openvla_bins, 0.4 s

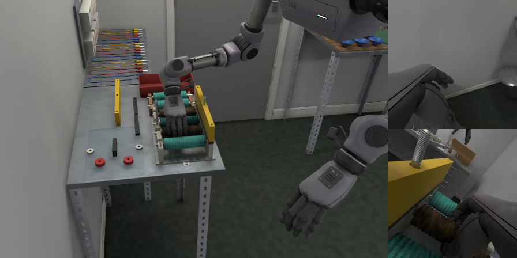R -47 7 1338, 6 88 47, 16 46 -87, 39, tips 15 20 124, 23 74 125, 5 74 125, -13 75 121, -33 72 109. L 253 188 783, -3 81 58, 88 -25 39, 96, tips 15 12 123, 26 -105 124, 5 -106 125, -16 -106 122, -40 -102 103. Base. Camera 836, 2 -81 -58

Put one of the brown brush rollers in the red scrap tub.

129 115 119 123 109 150 63 128 128 128 128 128 128 128 128 128 128 128 128 128 128 128 128 128 128 128 128 128 255 128 128 128 128 128 128 128 128 128 128 128 128 128 128 128 128 128 128
